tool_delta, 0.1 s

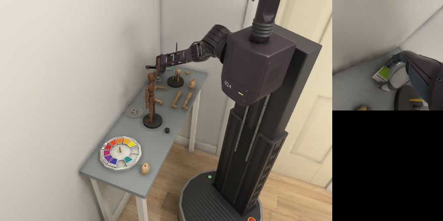R -49 1018 1373, -7 100 -1, -2 0 100, 46, tips 13 10 104, 20 69 105, 5 69 105, -8 34 55, -18 33 50. Base. Camera 1042, 0 69 72, 100 0 0

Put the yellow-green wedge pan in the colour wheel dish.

R499500504500500500493t500504500i500496500m500495500r500501499l500500500 B500500500
